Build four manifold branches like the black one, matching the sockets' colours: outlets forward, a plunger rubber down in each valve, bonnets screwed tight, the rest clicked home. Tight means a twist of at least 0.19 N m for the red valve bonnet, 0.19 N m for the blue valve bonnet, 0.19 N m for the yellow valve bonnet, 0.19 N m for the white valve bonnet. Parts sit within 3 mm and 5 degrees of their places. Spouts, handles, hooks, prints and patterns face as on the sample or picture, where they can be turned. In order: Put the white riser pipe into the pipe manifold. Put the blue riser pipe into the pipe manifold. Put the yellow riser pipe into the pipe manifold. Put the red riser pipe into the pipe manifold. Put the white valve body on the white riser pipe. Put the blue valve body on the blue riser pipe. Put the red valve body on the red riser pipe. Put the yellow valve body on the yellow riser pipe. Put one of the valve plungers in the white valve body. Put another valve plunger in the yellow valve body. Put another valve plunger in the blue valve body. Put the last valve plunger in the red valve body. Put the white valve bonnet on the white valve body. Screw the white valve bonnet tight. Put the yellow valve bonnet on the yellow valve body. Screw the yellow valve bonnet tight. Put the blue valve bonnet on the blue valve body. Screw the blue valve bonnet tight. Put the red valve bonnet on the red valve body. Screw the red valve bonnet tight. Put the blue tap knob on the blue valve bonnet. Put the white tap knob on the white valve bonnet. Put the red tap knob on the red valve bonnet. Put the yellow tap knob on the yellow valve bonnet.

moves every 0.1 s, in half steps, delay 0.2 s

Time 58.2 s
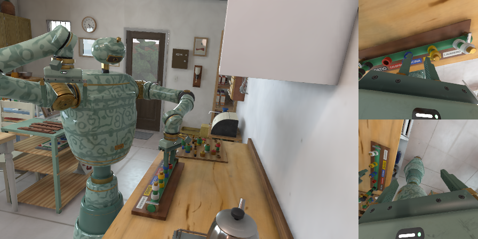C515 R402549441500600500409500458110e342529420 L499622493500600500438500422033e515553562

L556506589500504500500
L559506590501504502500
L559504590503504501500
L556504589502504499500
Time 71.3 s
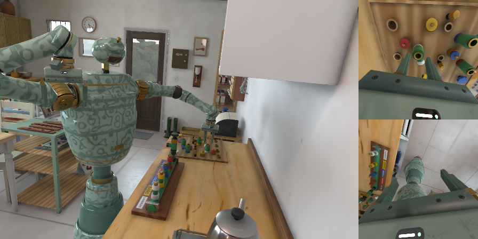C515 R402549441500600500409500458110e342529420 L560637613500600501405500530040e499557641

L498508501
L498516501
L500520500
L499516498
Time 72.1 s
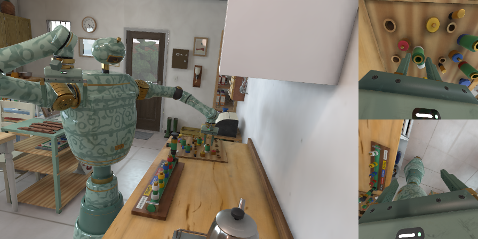C515 R402549441500600500409500458110e342529420 L560641613500600501405500530040e500558640

hold
hold
hold
hold
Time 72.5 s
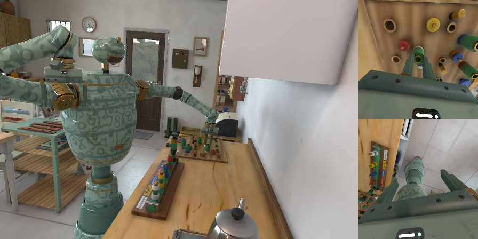C515 R402549441500600500409500458110e342529420 L560641613500600501405500530023e500558640

hold
L498476501
L497452497
L489442479497494499500
L477446455500488500500
L465462430500484500500
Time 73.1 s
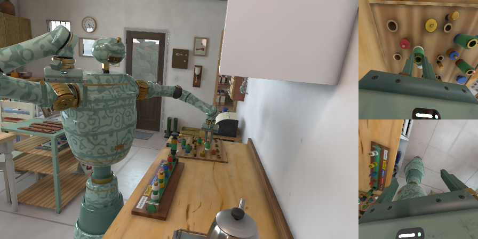C515 R402549441500600500409500458110e342529420 L559633611500600500404500528023e498556642

L458476413500480500500e510494492
L454482404500480500500e517496482
L454484404499480503500e521500476
L452484405499480503500
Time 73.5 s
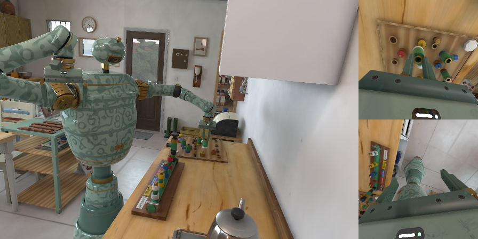C515 R402549441500600500409500458110e342528420 L551626593501600501401501514023e499554641

L452484405500480500500
L454484404500478500500
L454484404498478501500
L452484405498480501500
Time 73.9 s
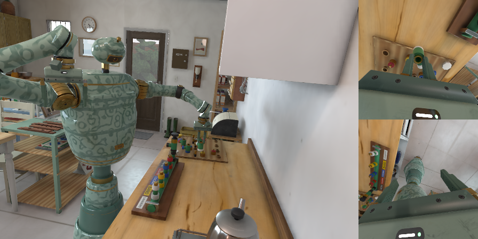C515 R402549441500600500409500458110e342528420 L541623572501600501400501498023e505555633

L453484407500480500500
L452484405500478500500e535494432
L452484405498478501500e532490426
L455484406498480501500
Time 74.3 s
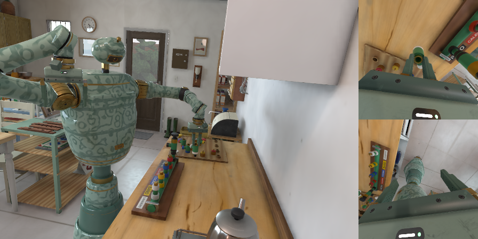C515 R402549441500600500409500458110e342528420 L530620550501600501402501482023e513556620

L455484406500480500500
L453484407500478500500
L452484405498478501500
L452484405498480501500
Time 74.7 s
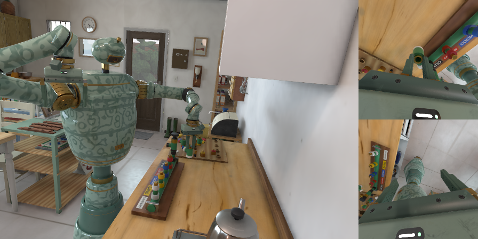C515 R402549441500600500409500458110e342528420 L520617529501600501406501467023e519554601

L453482407500480500500
L453482407500480500500
L453484407498480501500
L453484407498480501500
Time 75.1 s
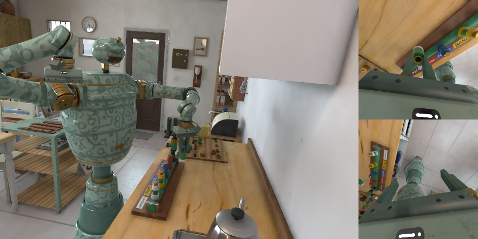C515 R402549441500600500409500458110e342528420 L510613508501600502412501452023e519550579

L455484406497480499500
L455482406497478499500
L453482407498478501500
L452484405500480500500
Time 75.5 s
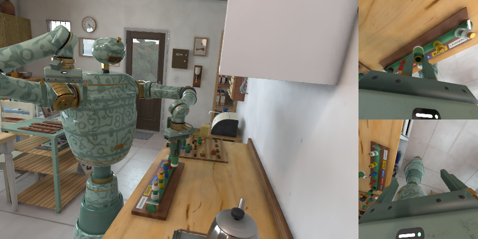C515 R402549441500600500409500458110e342528420 L500610487501600501421501439023e513546557

L455484406499480498500
L455484406497480499500
L456488410498480501500
L464502428498484501500
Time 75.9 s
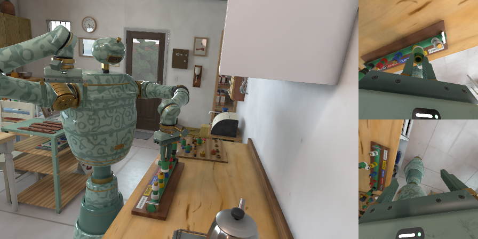C515 R402549441500600500409500458110e342528420 L490607466500600501432501427023e500544537

L476514452497488499500
L490512476
hold
hold
